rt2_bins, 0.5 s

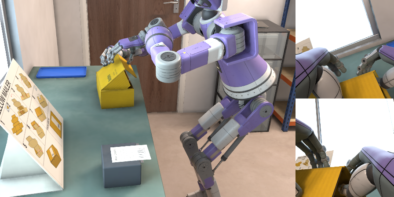R 550 -51 953, 35 82 -45, 79 0 62, 2, tips 15 39 123, 23 54 124, 4 58 124, -12 60 121. L 507 -11 984, 33 -15 -93, -94 -17 -31, 69, tips 15 -5 124, 21 -89 125, 4 -89 125, -13 -90 122. Base. Camera 690 1401 1480, -20 -88 -44, -98 21 2

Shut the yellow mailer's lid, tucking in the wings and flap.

0 128 128 128 128 128 128 255 128 129 127 127 129 128 128 128 128 128 128 128 148 128 113 128 128 128 68 128 128 128 128 128 128 128 128 128 128 128 128 128 128 128
